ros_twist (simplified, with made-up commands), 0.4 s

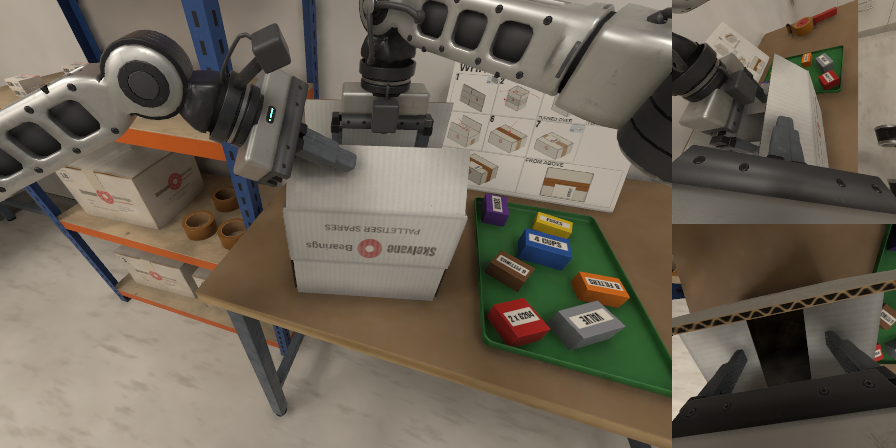R 527 18 192, 1 0 -100, 12 -99 0, 110. L 440 58 248, 35 -78 -52, -82 1 -57, 0. Base. Head 10 41. Camera 122 14 425, 74 13 -66, 17 -99 0

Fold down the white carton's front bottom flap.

right_twist: {linear: {x: 0.002, y: -0.002, z: 0.031}, angular: {x: 0.01, y: -0.07, z: -0.01}}
right_gripper: {position: 0.110}
left_twist: {linear: {x: 0.069, y: 0.010, z: -0.100}, angular: {x: 0.00, y: 0.00, z: 0.00}}
left_gripper: {position: 0.000}
cmd_vel: {linear: {x: 0.000, y: 0.000}, angular: {z: 0.000}}
head: {pan: 0.00, tilt: 0.00}
